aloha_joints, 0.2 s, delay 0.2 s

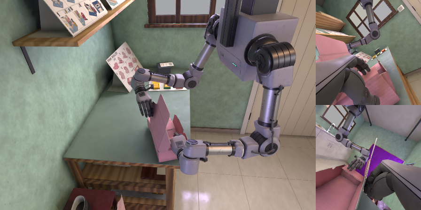R joints 17 6 93 78 -104 -71, 447 -88 948, -11 53 -84, -8 84 54, 0, tips 14 42 123, 21 52 125, 5 51 125, -11 51 122, -29 52 109. L joints -7 12 106 82 -89 -80, 339 112 874, 1 -55 -84, -1 84 -55, 69, tips 15 -5 124, 24 -89 125, 5 -89 126, -11 -40 66, -27 -37 60. Torso joints 532. Base. Camera 553 811 1653, -13 -80 -58, -98 19 -4
[-0.115, 0.218, 1.856, 1.436, -1.560, -1.394, 0.72, 0.015, -0.005, 0.124, 0.024, -0.089, 0.125, 0.005, -0.089, 0.126, -0.011, -0.040, 0.066, -0.027, -0.037, 0.060, 0.297, 0.097, 1.617, 1.370, -1.812, -1.232, 0.00, 0.014, 0.042, 0.123, 0.021, 0.052, 0.125, 0.005, 0.051, 0.125, -0.011, 0.051, 0.122, -0.029, 0.052, 0.109, 0.532, 0.000, 0.000, 0.000]

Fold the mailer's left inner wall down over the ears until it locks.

[-0.114, 0.211, 1.855, 1.429, -1.562, -1.394, 0.71, 0.015, -0.004, 0.124, 0.024, -0.089, 0.125, 0.005, -0.087, 0.126, -0.011, -0.040, 0.066, -0.027, -0.037, 0.060, 0.289, 0.160, 1.622, 1.433, -1.809, -1.234, 0.00, 0.014, 0.039, 0.123, 0.021, 0.055, 0.125, 0.005, 0.055, 0.125, -0.011, 0.055, 0.122, -0.030, 0.056, 0.110, 0.532, 0.000, 0.000, 0.000]
